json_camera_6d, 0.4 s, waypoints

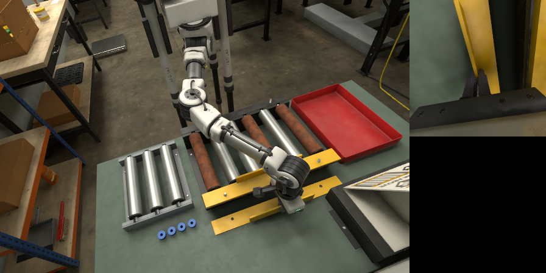R 255 230 733, 15 63 76, -29 -71 65, 6. Base. Camera 768, -15 -63 -76
{"arm": {"position": [0.255, 0.230, 0.733], "rotation": [-0.944, 0.319, -0.080, -0.293, -0.706, 0.645], "gripper": 0.006}, "base": [0.000, 0.000, 0.000]}

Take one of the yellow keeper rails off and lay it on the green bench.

{"arm": {"position": [0.255, 0.231, 0.734], "rotation": [-0.945, 0.317, -0.084, -0.294, -0.706, 0.644], "gripper": 0.021}, "base": [0.000, 0.000, 0.000]}
